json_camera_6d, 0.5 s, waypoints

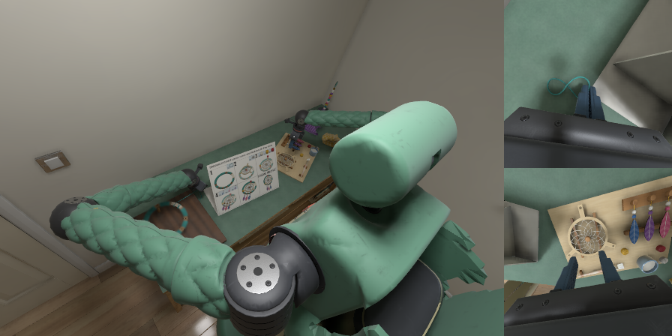R 251 -150 1435, -16 63 76, 47 -63 62, 40. L -282 102 1290, 13 27 95, 81 53 -26, 2. Base. Camera 1130, 16 -63 -76
{"right": {"position": [0.251, -0.150, 1.435], "rotation": [-0.868, -0.457, 0.195, 0.470, -0.629, 0.620], "gripper": 0.040}, "left": {"position": [-0.282, 0.102, 1.290], "rotation": [0.573, -0.806, 0.147, 0.809, 0.527, -0.261], "gripper": 0.002}, "base": [0.000, 0.000, 0.000]}

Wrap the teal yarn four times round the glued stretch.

{"right": {"position": [0.251, -0.150, 1.435], "rotation": [-0.868, -0.457, 0.195, 0.470, -0.628, 0.620], "gripper": 0.040}, "left": {"position": [-0.282, 0.102, 1.291], "rotation": [0.573, -0.806, 0.147, 0.809, 0.527, -0.261], "gripper": 0.037}, "base": [0.000, 0.000, 0.000]}
